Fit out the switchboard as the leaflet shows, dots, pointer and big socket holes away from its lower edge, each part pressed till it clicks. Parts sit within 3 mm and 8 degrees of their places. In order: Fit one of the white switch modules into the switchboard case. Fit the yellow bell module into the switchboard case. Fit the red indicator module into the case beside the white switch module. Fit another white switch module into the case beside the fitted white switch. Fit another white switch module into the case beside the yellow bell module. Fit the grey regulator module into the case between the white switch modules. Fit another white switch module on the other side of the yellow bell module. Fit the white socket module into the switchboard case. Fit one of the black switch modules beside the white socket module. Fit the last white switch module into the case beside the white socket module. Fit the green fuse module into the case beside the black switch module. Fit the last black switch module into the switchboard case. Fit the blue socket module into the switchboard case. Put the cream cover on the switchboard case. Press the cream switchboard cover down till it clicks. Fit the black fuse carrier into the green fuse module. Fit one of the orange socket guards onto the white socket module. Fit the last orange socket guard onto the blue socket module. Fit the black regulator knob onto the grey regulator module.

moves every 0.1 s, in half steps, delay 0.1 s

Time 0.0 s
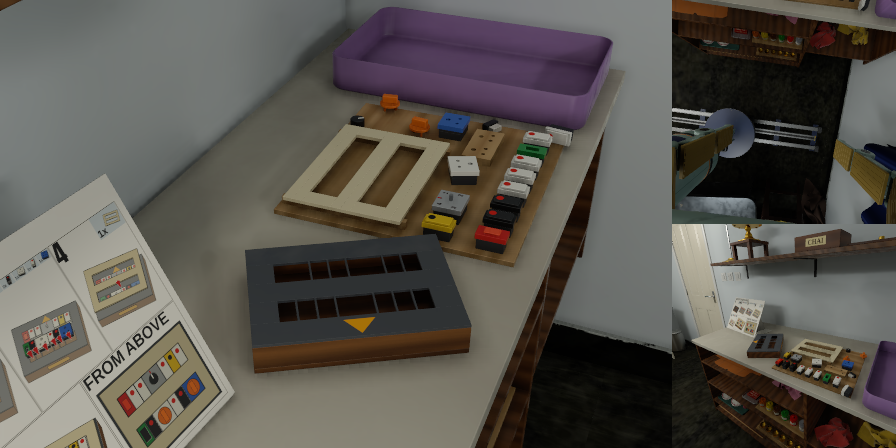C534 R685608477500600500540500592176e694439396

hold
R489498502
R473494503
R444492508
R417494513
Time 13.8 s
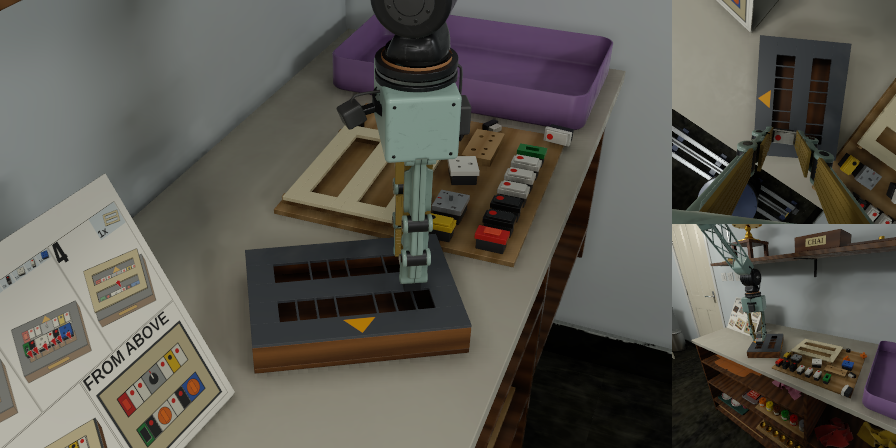C534 R520663469501600501490499599044e602497443

R496518495
R500510500
R501506502
hold
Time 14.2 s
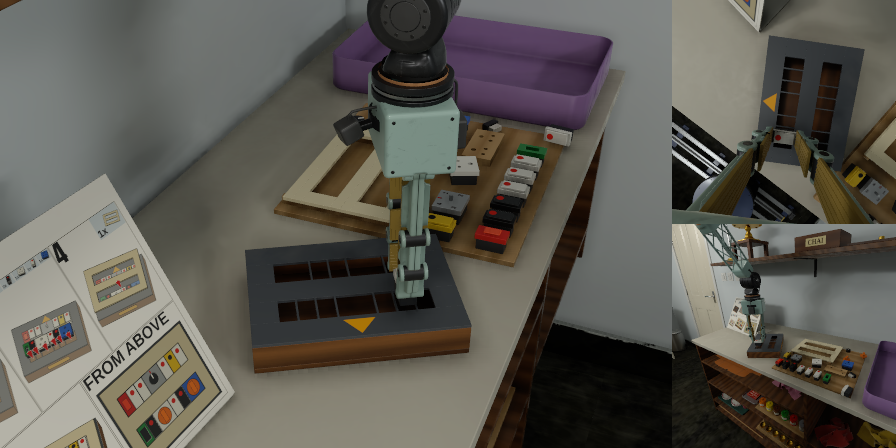C534 R519666467500600500487500599044e600500443

hold
R498500501
hold
R500502500
hold
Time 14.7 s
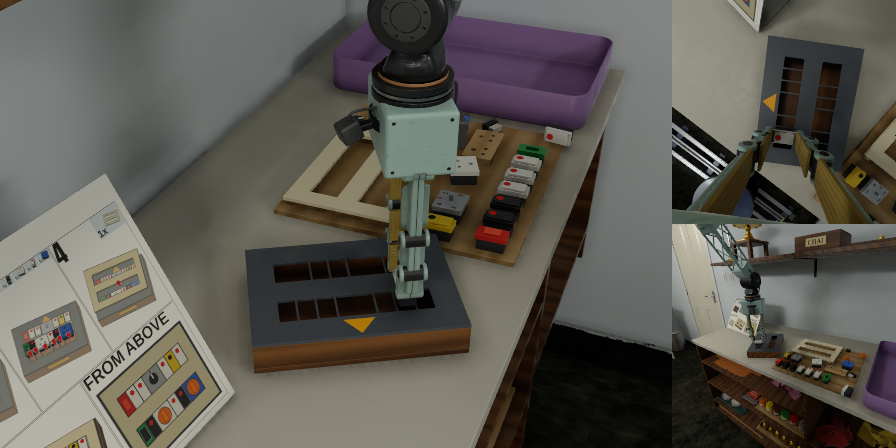C534 R519667468500600500487500599044e600500443

R500500500501500502500
hold
hold
hold
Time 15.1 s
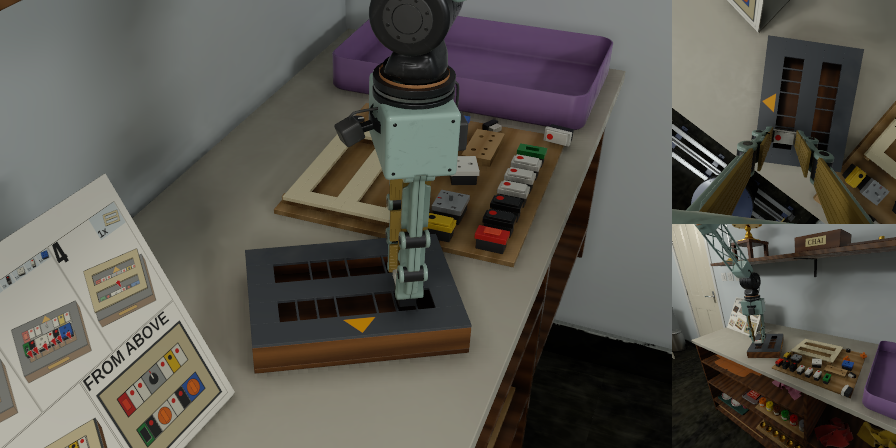C534 R519667468499600500487500599044e600500443

R500502500
R500504500
R498508501
R500510500
R500512500
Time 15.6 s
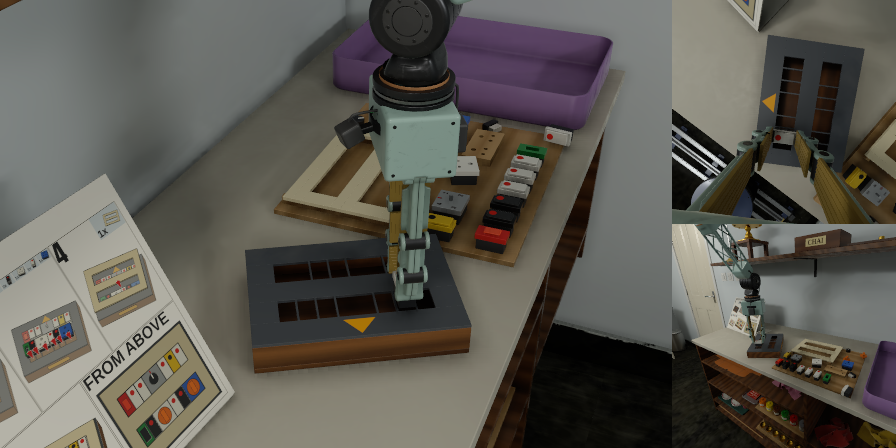C534 R519668468499600500487500599044e600500443

R500512500
R500512500
R500512500
R500514500
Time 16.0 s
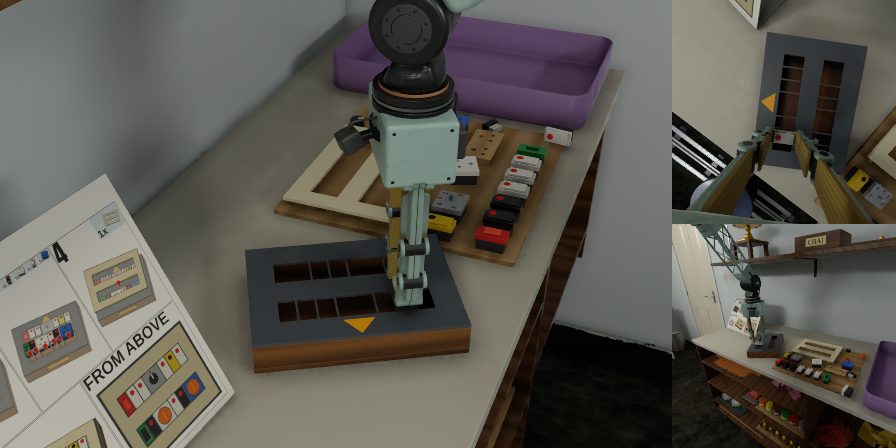C534 R519670468499600500487500599044e599502443

R500516500
R500514500
R500514500
R500520500
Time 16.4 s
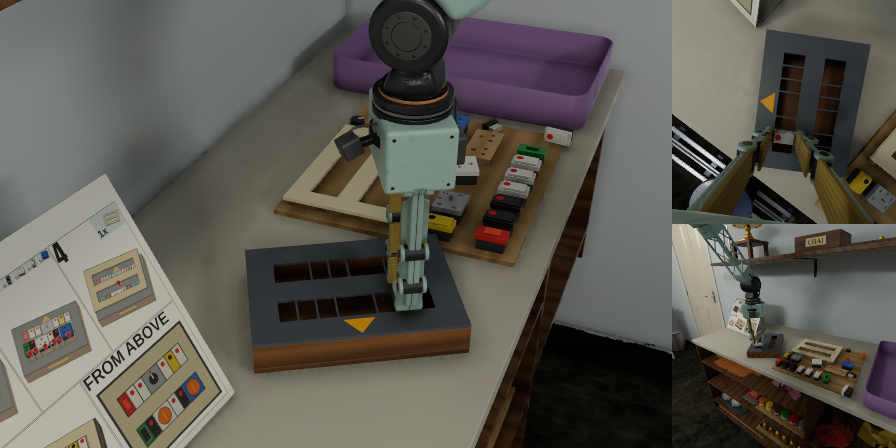C534 R519672468499600500487500599044e599503443

R500522500
R500522500
R500500500
hold
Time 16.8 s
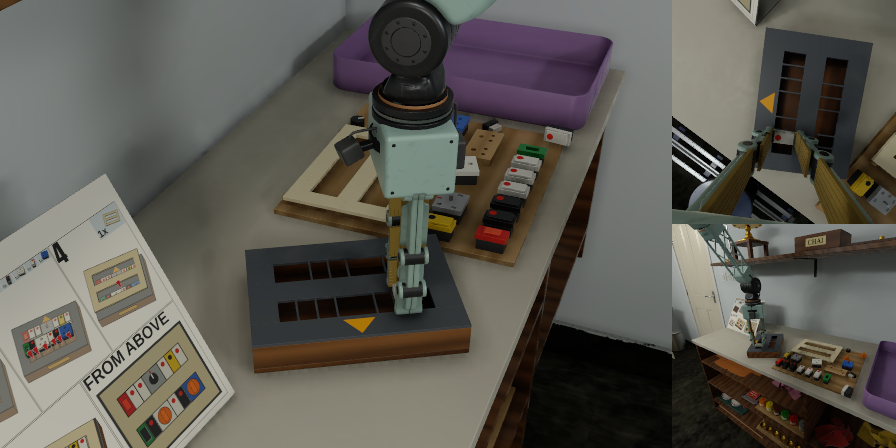C534 R519673468499600500487500599044e598504443

hold
hold
hold
hold
R499502498500500500510
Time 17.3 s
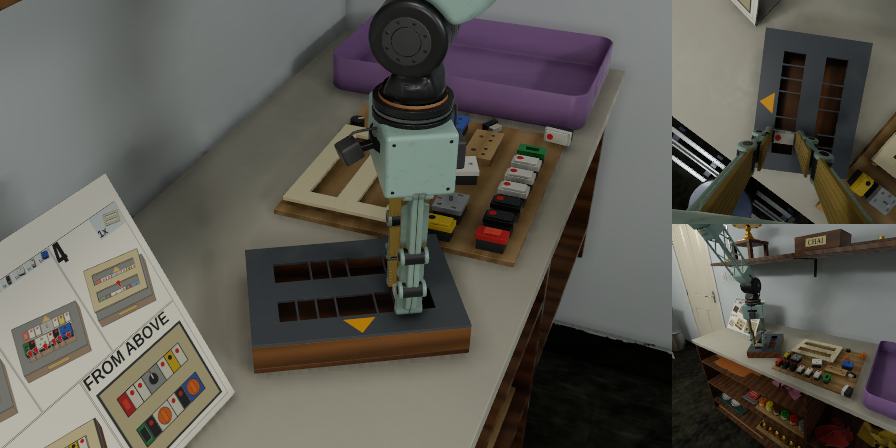C534 R519673468499600500487500599044e598503443

R499502498500500500509
hold
hold
R500498500
R500496500
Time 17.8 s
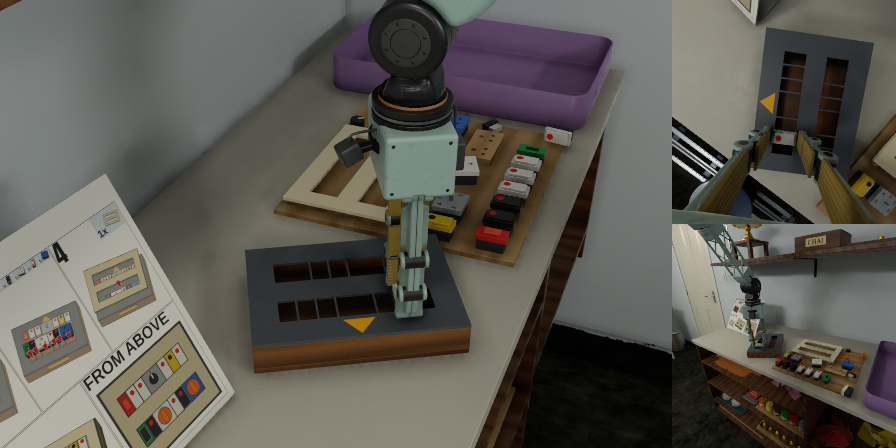C534 R519673468499600500487500599054e598504443

R501492502
R501484502
R503476508500502500500
R509472528500508500500
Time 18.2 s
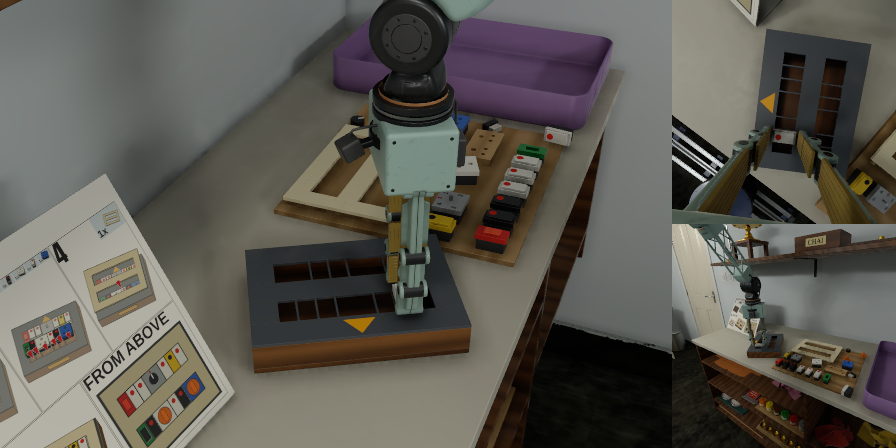C534 R519672468499600500487500599054e599502443

R517474557499516498500
R529482590499526498500
R537486612499534498500
R541492624500538500500
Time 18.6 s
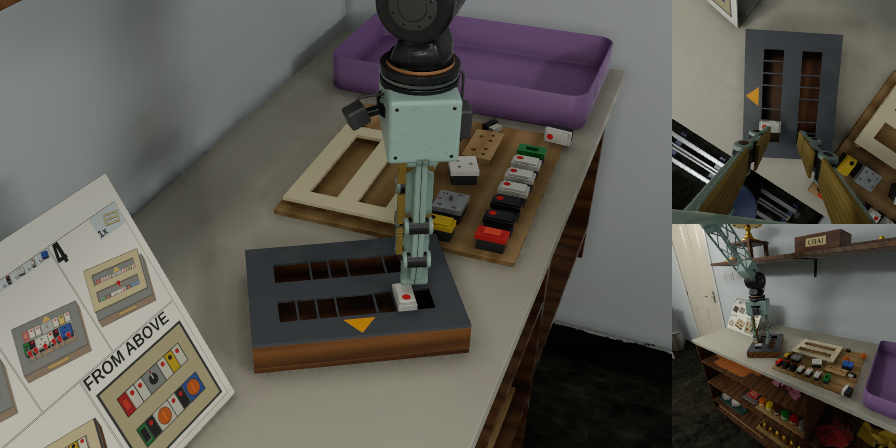C534 R523666478500600500498500600054e603500449

R541498626500538500500
R540506622502538499500
R536512610502534499500
R528518581502526499500
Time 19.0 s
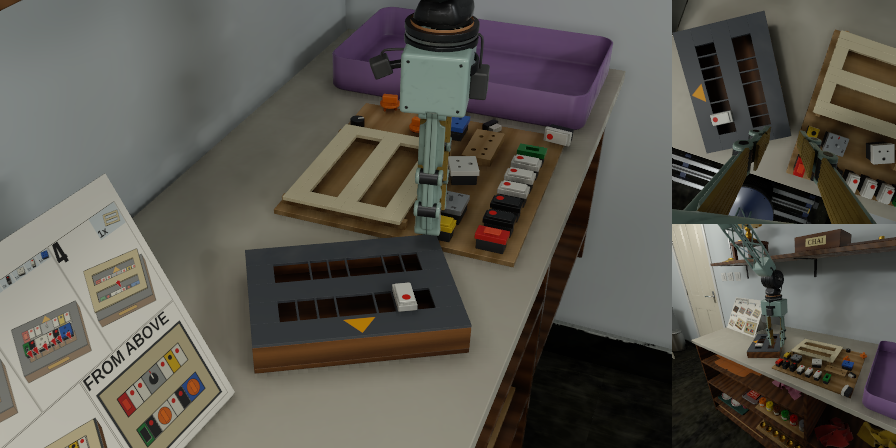C534 R531666504500600499525501597054e609501465

R519522553503516500500
R507522522
R502516506504502499500
R497512500
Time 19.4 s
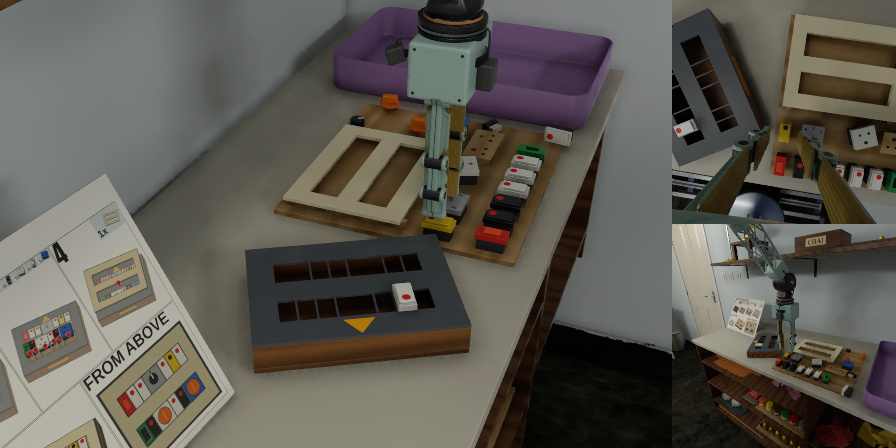C534 R535670516499600498538502593054e610505473

hold
R500502500
R502502499
hold
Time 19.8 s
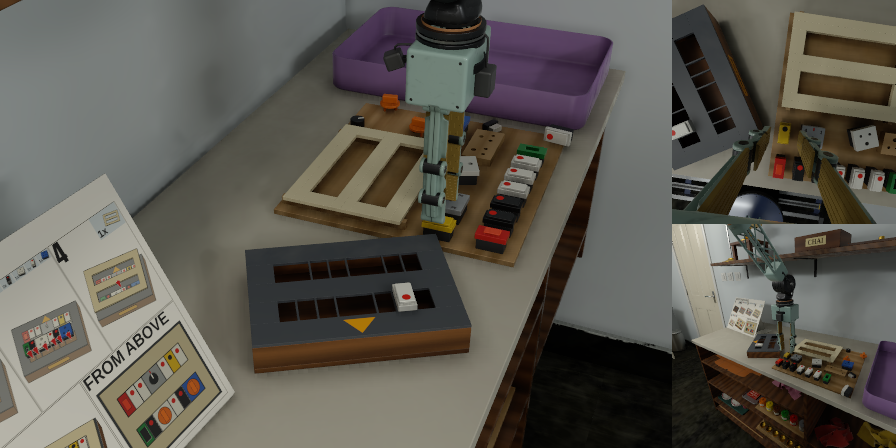C534 R535671517500600500538500592054e610506473

R500502500
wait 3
R500500500500500500483
hold
hold
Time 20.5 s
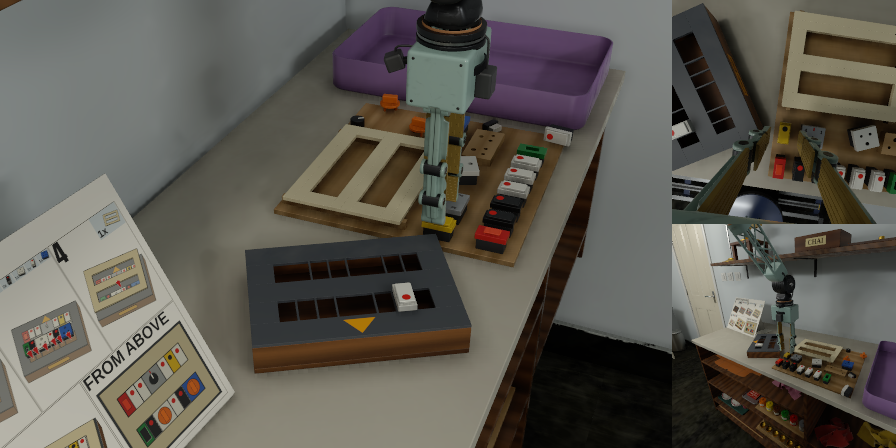C534 R535671517500600500538500593054e609506473

hold
hold
hold
R500502500
R500514500
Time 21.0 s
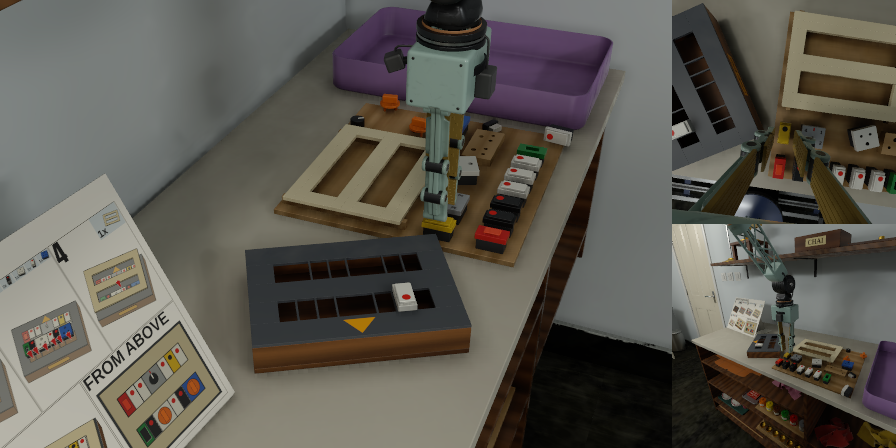C534 R535671516500600500538500593037e609506473

R500524500
R500532500
R498528501
R498516501
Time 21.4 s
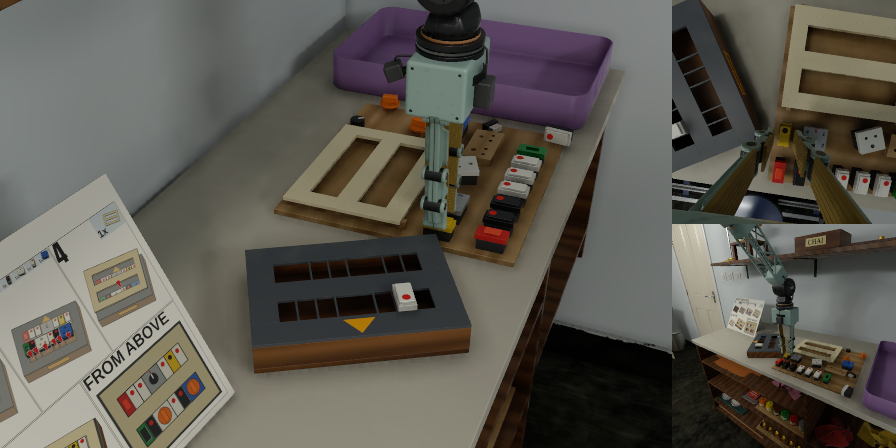C534 R535676516500600500538500593037e608509474

hold
hold
hold
R500500500500500500477
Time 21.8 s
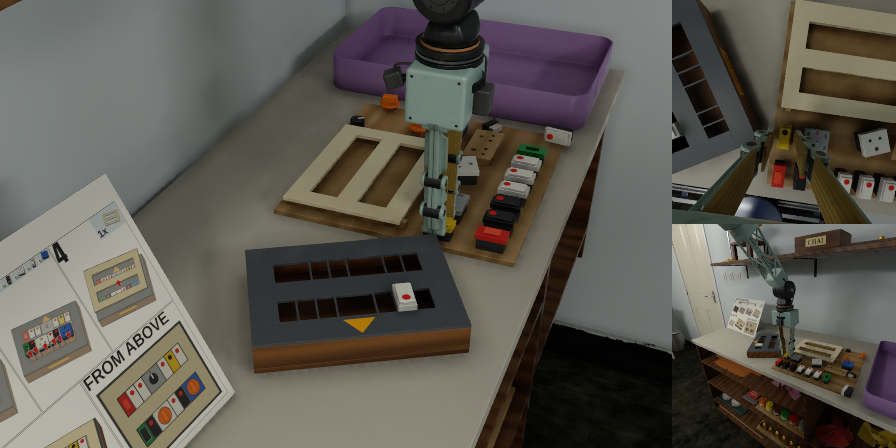C534 R535678517500600500538500593037e607510474

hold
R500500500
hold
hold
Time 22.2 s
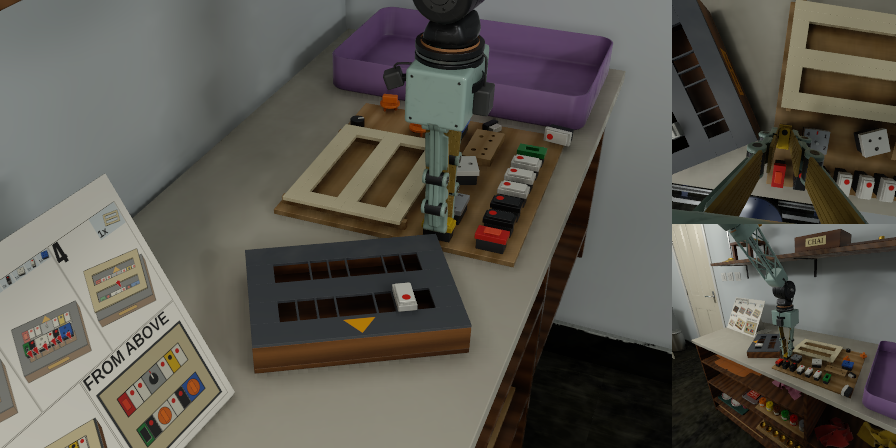C534 R535678517500600500538500593023e607510474

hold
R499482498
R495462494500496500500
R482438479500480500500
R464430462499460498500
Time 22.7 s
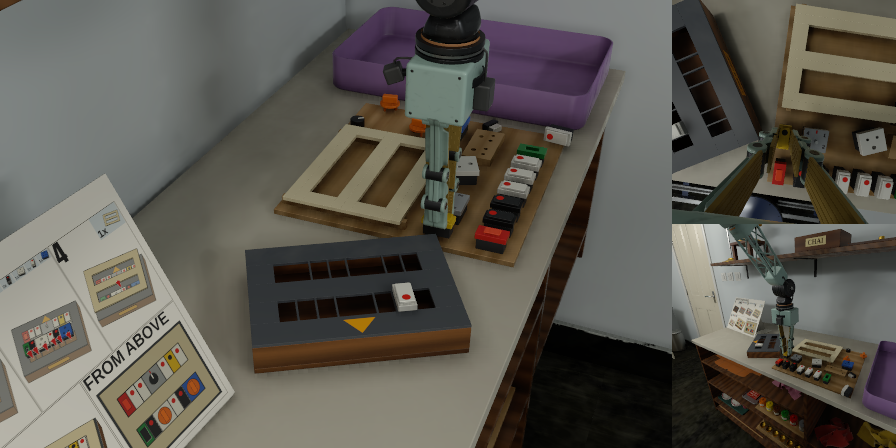C534 R535674516500600500537500593023e608508473

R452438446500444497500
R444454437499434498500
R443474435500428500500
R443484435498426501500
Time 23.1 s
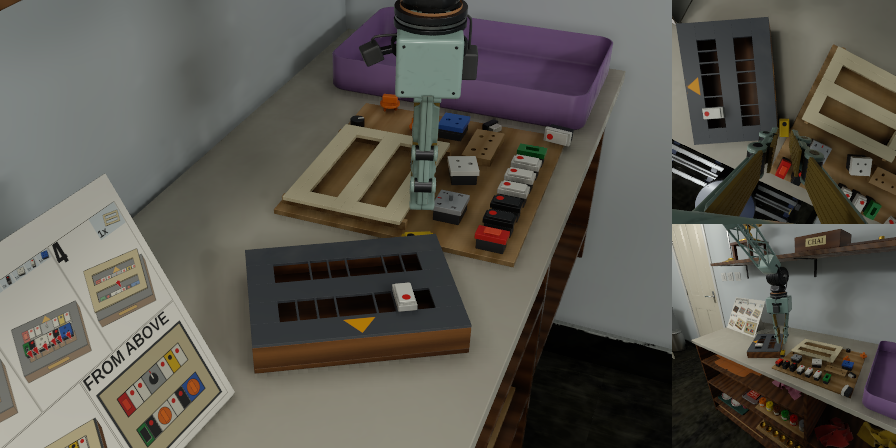C534 R526662506500600500501500600018e607502465

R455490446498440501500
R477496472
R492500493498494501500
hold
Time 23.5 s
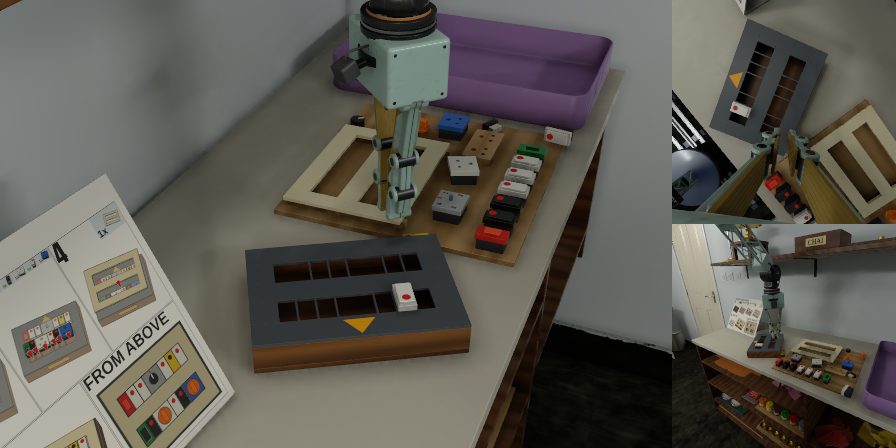C534 R517659496501600501462500592014e603504458

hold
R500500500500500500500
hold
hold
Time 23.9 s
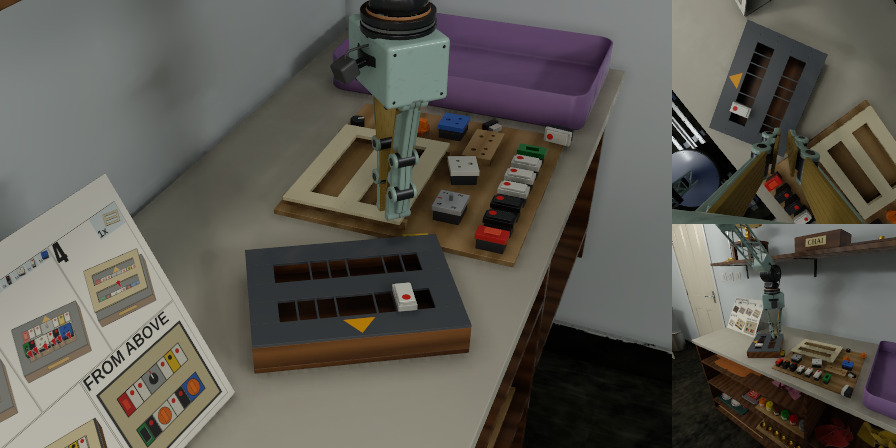C534 R517659496500600500462500593014e603504458

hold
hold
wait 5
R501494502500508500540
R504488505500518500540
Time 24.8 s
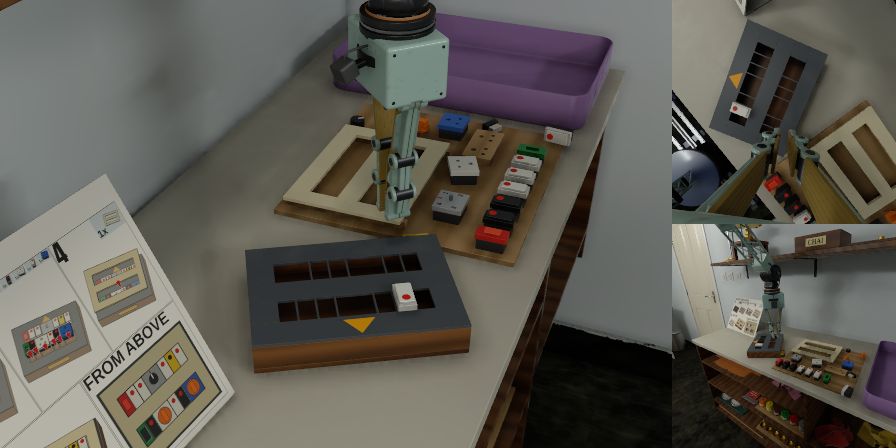C534 R517659496500600500462500593014e603504458

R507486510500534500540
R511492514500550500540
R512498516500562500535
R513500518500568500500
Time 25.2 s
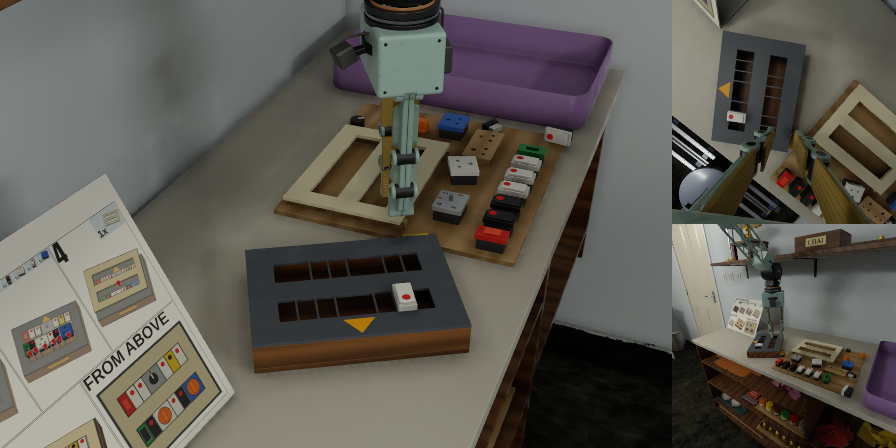C534 R518657498500600500490500599045e605502459

R511502519500570500500
R511504519500572500500
R513506518500572500500
R513508518500570500500
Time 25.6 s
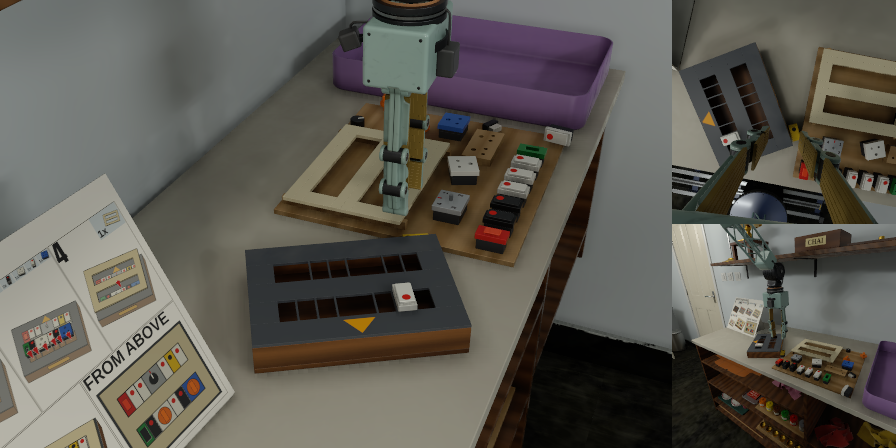C534 R521657502500600500541500591059e606502461

R513510518500570500500
R512512516500572500500
R512516516500572500500
R511518519500570500500
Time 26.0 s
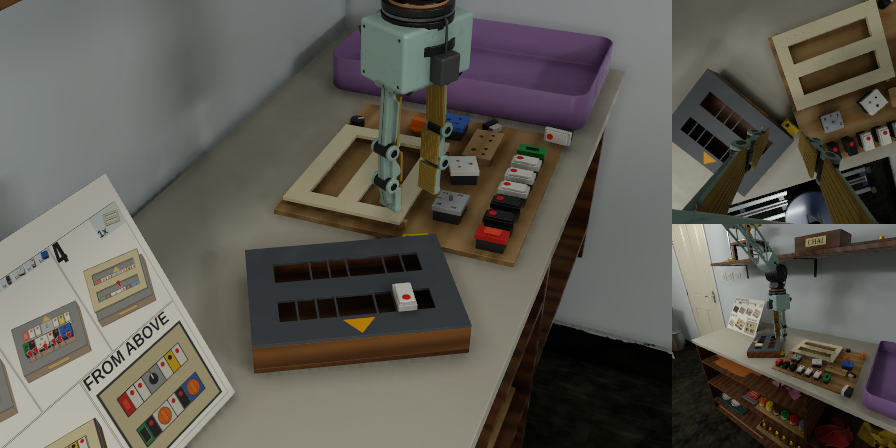C534 R523660505500600500581500559059e607502464

R511524519500568500500
R509528516500562500500
R507534510500548500500
R505536506502530499500
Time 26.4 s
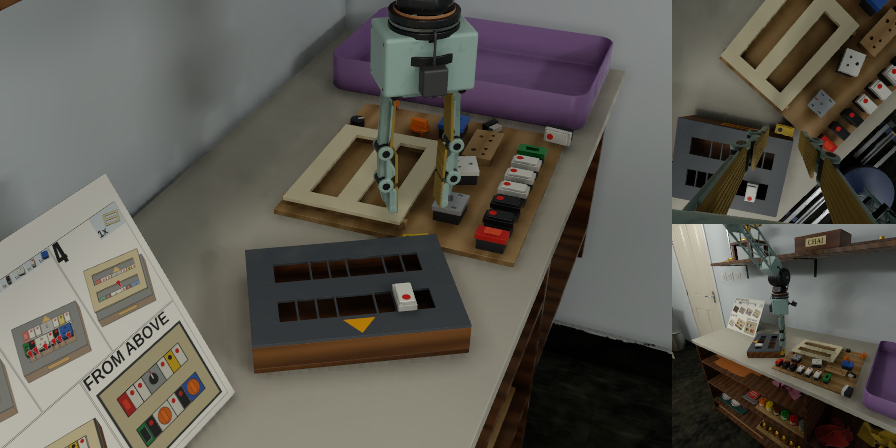C534 R526665509500600499599500516059e607505467

R504530505502514499500
R501522502
R500512500501500502500
R499506498
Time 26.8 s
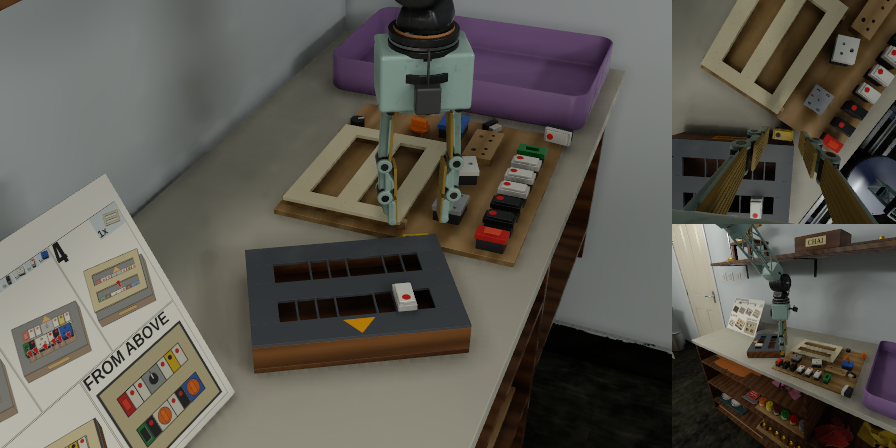C534 R526671510501600500600499506059e605509468

hold
R500502500
hold
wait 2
R500516500
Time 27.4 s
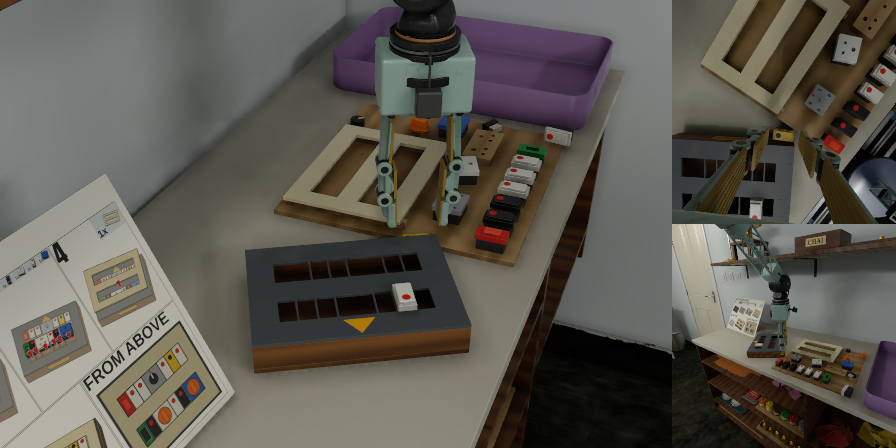C534 R526671510500600500600500506059e605509468

R499534498
R499544498
R500538500
R500522500
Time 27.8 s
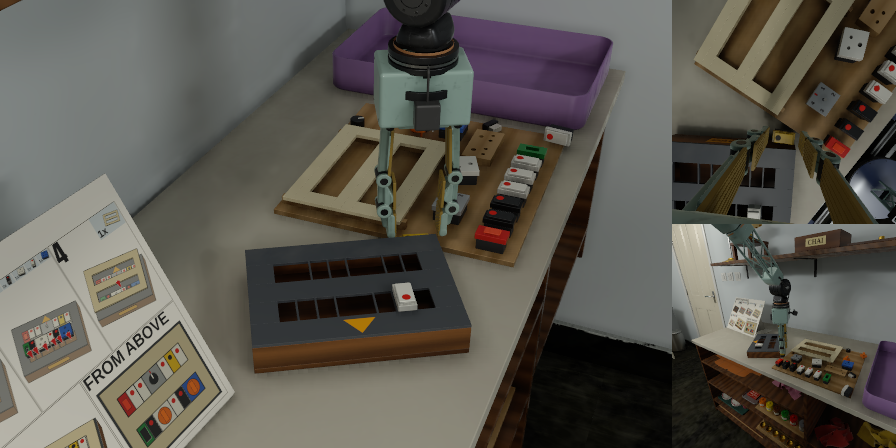C534 R526677509500600500600500506059e603513469

hold
hold
hold
R500502500500500500477
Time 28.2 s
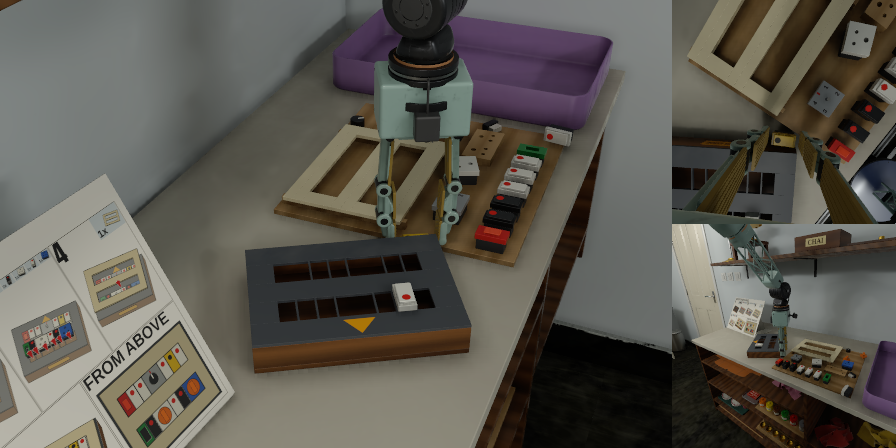C534 R526680509500600500600500506059e602514469

hold
hold
hold
hold
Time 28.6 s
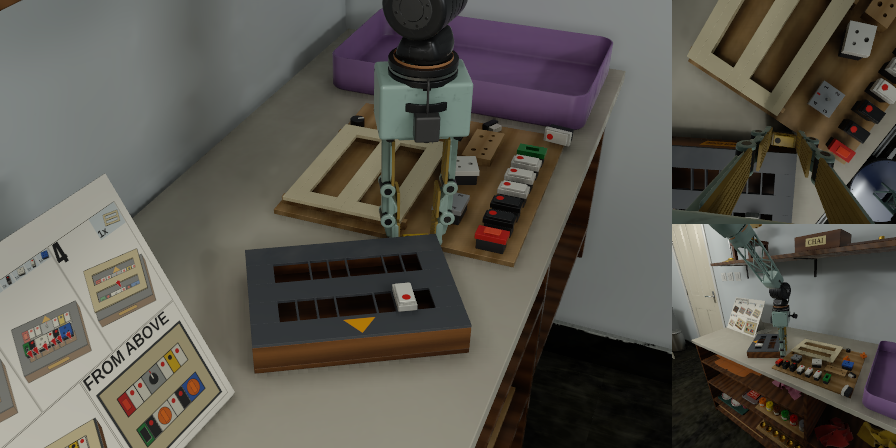C534 R526680509500600500600500506045e602514469

hold
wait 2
R500480500
R500462500
R500440500
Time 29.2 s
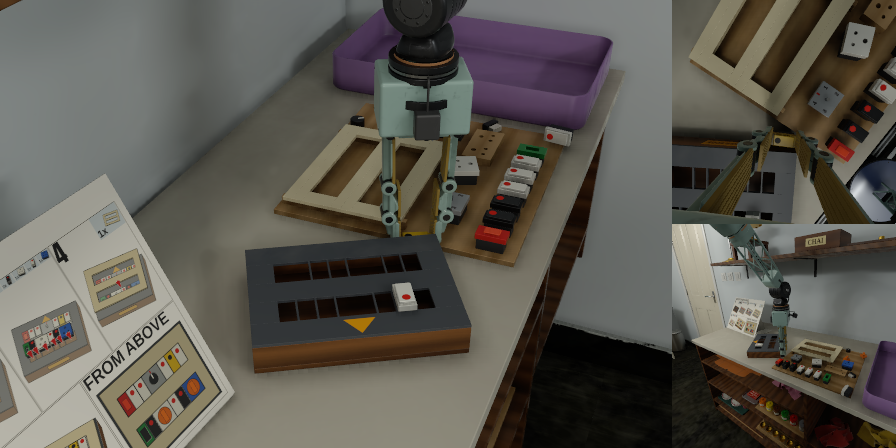C534 R526678509500600500600500506044e602514469

R499438498499498498500
R494444492499494498500
R485456483499486498500
R470472465499468498500
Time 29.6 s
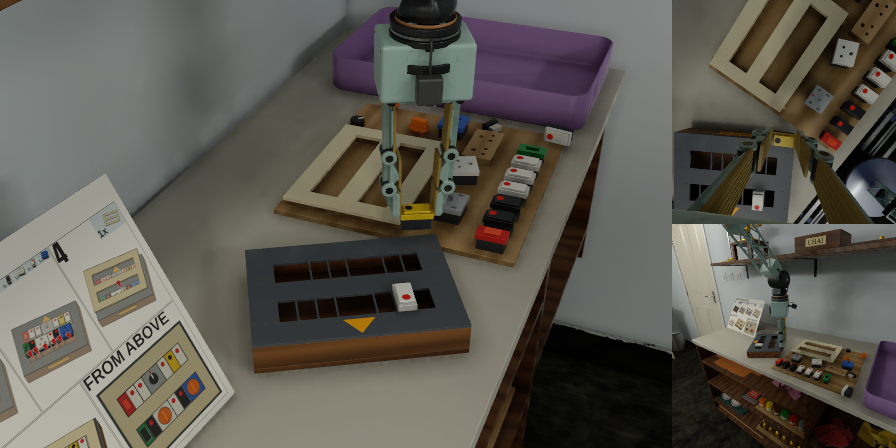C534 R525666508499600500600501509044e606506467

R455480449499450498500
R445486436500438500500
R441490429500432500500
R441494429501428502500
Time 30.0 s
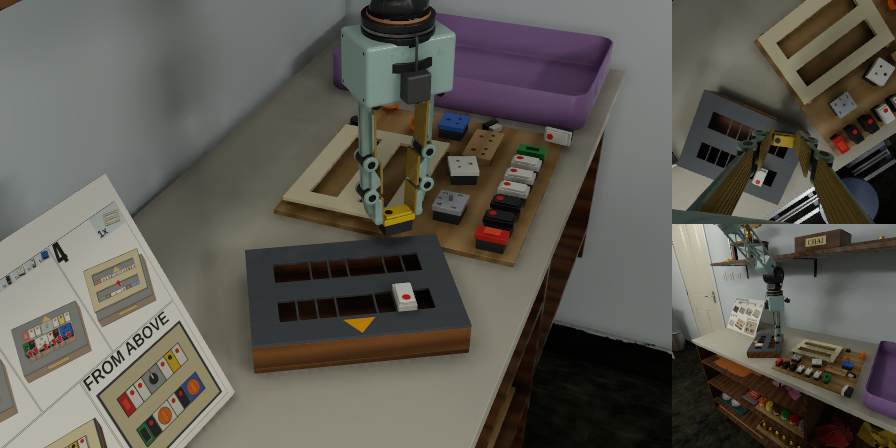C534 R516661497501600500589500545044e603506460

R439496431500428503500
R442498431498428501500
R442500431498430501500
R441504429500428503500
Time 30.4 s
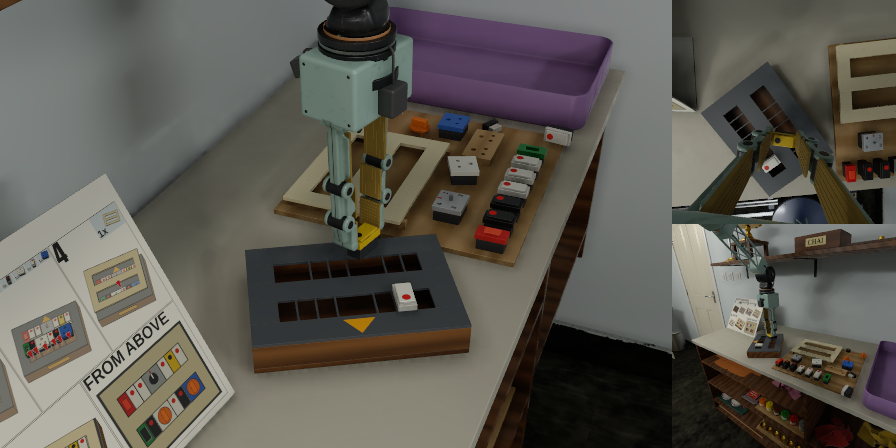C534 R504661483501600500554499584044e596510451

R442504431500430503500
R443504435500432503500
R449510441498438501500
R461516454498452501500
